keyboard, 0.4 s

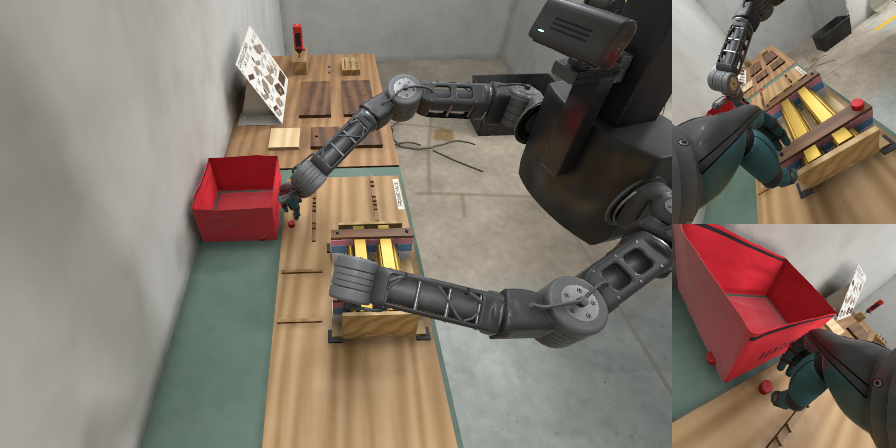R -147 852 911, 1 100 0, -52 0 85, 32, tips 15 23 124, 24 70 125, 6 70 125, -10 40 66. L 33 730 515, 0 100 0, 4 0 -100, 36, tips 15 -21 124, 24 -72 125, 6 -73 126, -10 -41 66. Base. Camera 1698, -1 70 71, 100 1 0

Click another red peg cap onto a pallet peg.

R> f3 w1 L> x1
